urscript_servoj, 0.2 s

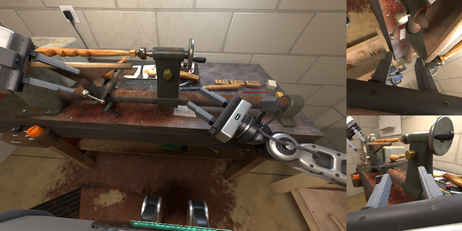R joints 32 63 -62 140 -59 -16 -79, 371 -46 1013, 57 81 15, 78 -58 22, 50. L joints -44 82 66 119 -52 71 90, 362 285 1063, 34 -70 -62, 79 -15 60, 40. Torso joints 355. Camera 118 5 1225, 66 5 -75, 7 -100 0
servoj([0.5628, 1.1002, -1.0751, 2.4418, -1.0288, -0.2825, -1.3809]) # right
rq_move(139) # right
servoj([-0.7736, 1.4257, 1.1551, 2.0818, -0.9057, 1.2475, 1.5712]) # left
rq_move(162) # left
set_torso([0.355])

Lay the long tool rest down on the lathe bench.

servoj([0.4402, 0.9732, -1.1831, 2.4265, -1.1507, -0.4983, -1.5558]) # right
servoj([-0.7578, 1.5604, 1.1691, 1.9769, -0.8856, 1.3412, 1.7107]) # left
